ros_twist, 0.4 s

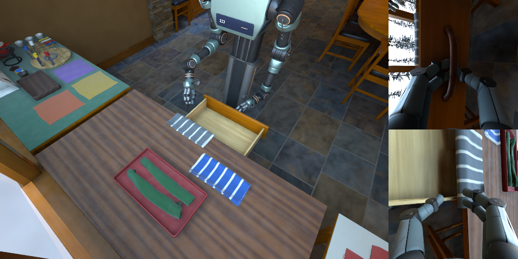R 392 -94 842, 52 44 -73, 81 1 58, 35, tips 0 -27 145, 12 25 146, -12 25 147. L 146 144 690, 85 -37 -38, -40 1 -91, 0, tips 0 9 144, 12 -10 146, -12 -4 143. Base. Camera 1106 500 1724, -49 -38 -78, -62 79 0

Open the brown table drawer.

right_twist: {linear: {x: 0.000, y: 0.000, z: 0.000}, angular: {x: 0.00, y: 0.00, z: 0.00}}
right_gripper: {position: 0.035}
right_thumb: {thumb_x: 0.000, thumb_y: 0.000, thumb_z: 0.000}
right_index: {index_x: 0.000, index_y: 0.000, index_z: 0.000}
right_middle: {middle_x: 0.000, middle_y: 0.000, middle_z: 0.000}
left_twist: {linear: {x: -0.001, y: 0.000, z: 0.000}, angular: {x: 0.00, y: 0.01, z: 0.01}}
left_gripper: {position: 0.000}
left_thumb: {thumb_x: 0.000, thumb_y: 0.036, thumb_z: 0.022}
left_index: {index_x: 0.000, index_y: -0.031, index_z: 0.015}
left_middle: {middle_x: 0.000, middle_y: -0.020, middle_z: 0.011}
cmd_vel: {linear: {x: 0.000, y: 0.000}, angular: {z: 0.000}}
